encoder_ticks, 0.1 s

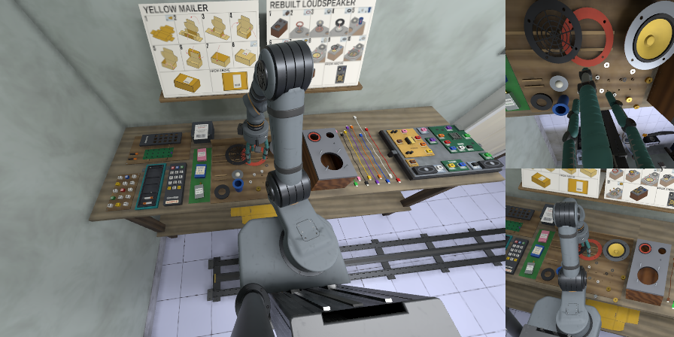R joints -15 2 18 130 -10 37 -37, 482 102 958, 0 -1 -100, 67 -75 0, 71. Torso joints 794. Base. Camera 9 161 1613, 52 -5 -85, -10 -100 0
1878,2068,2257,3523,1932,2471,1622,71,794,0,0,2048

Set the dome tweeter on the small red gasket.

1793,2094,2295,3538,1956,2408,1756,71,794,0,0,2048
